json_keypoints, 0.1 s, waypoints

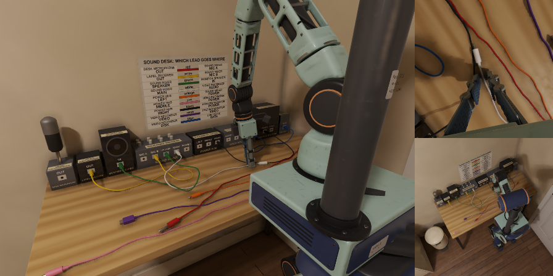R 392 -77 23, -6 -16 -98, -94 33 0, 19. Base. Camera -237 444 437, 82 -43 -36, -47 -88 -2
{"arm": {"points": [399.7, -57.7, 140.8, 410.9, -83.8, 22.5, 373.7, -70.7, 22.7]}, "base": [0.0, 0.0, 0.000]}

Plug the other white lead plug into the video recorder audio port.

{"arm": {"points": [394.4, -77.7, 140.9, 405.6, -103.7, 22.6, 368.3, -90.5, 22.8]}, "base": [0.4, 0.0, 0.000]}
